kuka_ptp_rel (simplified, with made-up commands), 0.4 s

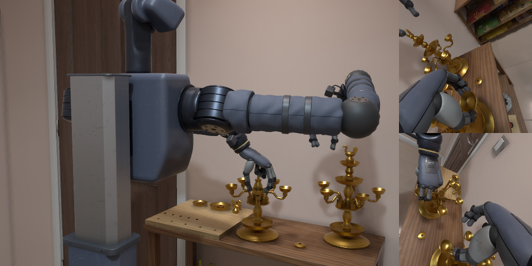R joints 64 84 -49 95 116 -81 -48, 460 -421 343, 0 0 -100, 50 86 0, 53, tips 15 12 124, 24 81 125, 6 81 125, -10 40 66, -21 39 59. L joints 80 -5 -94 94 -122 58 -146, 382 -231 195, 3 3 -100, -32 95 2, 37, tips 15 -21 124, 24 -73 126, 6 -73 125, -10 -42 56, -22 -42 51. Torso joints 727. Base. Camera -876 -654 529, 89 45 -12, 45 -89 0

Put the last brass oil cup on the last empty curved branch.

R: GRIP(53.4)
L: PTP_REL {A1 -0.39, A2 0.24, A3 -0.42, A4 0.04, A5 -0.32, A6 -0.51, A7 -0.22}
L: GRIP(21.9)
